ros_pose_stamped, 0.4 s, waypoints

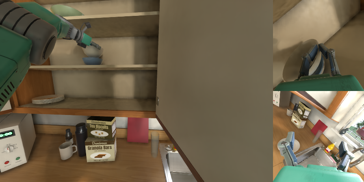R 481 -123 328, 52 85 -7, 83 -47 31, 116. L 656 550 814, 98 -6 -20, -12 -93 -34, 4. Base. Camera 130 38 625, 91 39 -17, 39 -92 0
right_pose: {position: {x: 0.4808, y: -0.1226, z: 0.3283}, orientation: {x: -0.573, y: -0.456, z: -0.638, w: 0.237}}
right_gripper: {position: 0.1160}
left_pose: {position: {x: 0.6564, y: 0.5501, z: 0.8141}, orientation: {x: -0.757, y: 0.158, z: -0.628, w: 0.091}}
left_gripper: {position: 0.0045}
base: {forward: 0.0000, left: 0.0000, turn_left: 0.000}

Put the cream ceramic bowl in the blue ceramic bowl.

right_pose: {position: {x: 0.4803, y: -0.1232, z: 0.3285}, orientation: {x: -0.573, y: -0.456, z: -0.639, w: 0.237}}
left_pose: {position: {x: 0.6736, y: 0.5685, z: 0.8139}, orientation: {x: -0.760, y: 0.124, z: -0.626, w: 0.126}}
left_gripper: {position: 0.0000}
base: {forward: 0.0002, left: -0.0005, turn_left: -0.001}
